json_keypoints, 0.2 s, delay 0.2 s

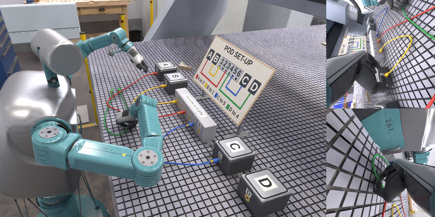R 384 2 4, 22 43 -88, -89 46 1, 0, tips 18 36 107, 19 53 109, 6 43 74. L 536 294 128, 45 16 -88, -34 94 0, 14, tips 17 -27 106, 17 -68 108, 7 -43 74. Base. Camera 259 -858 677, 27 79 -56, 95 -31 1
{"right": {"points": [358.3, -49.0, 109.6, 393.1, -2.3, 4.2, 375.3, 6.9, 4.3], "thumb": [17.8, 36.1, 107.4], "index": [19.0, 52.8, 108.6], "middle": [6.1, 43.3, 73.8]}, "left": {"points": [482.3, 273.8, 233.0, 530.6, 309.5, 127.8, 542.3, 277.6, 127.8], "thumb": [17.0, -26.6, 105.9], "index": [17.1, -67.8, 107.7], "middle": [6.6, -43.4, 74.2]}, "base": [0.0, 0.0, 0.000]}

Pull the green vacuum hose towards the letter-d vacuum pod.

{"right": {"points": [361.4, -122.5, 116.8, 396.1, -75.8, 11.3, 378.3, -66.6, 11.5], "thumb": [19.9, 54.4, 96.2], "index": [22.9, 36.5, 97.2], "middle": [6.2, 43.4, 68.6]}, "left": {"points": [482.2, 273.5, 233.2, 530.5, 309.3, 128.0, 542.2, 277.3, 127.9], "thumb": [16.8, -26.5, 105.9], "index": [17.2, -67.6, 107.1], "middle": [6.6, -43.5, 73.6]}}
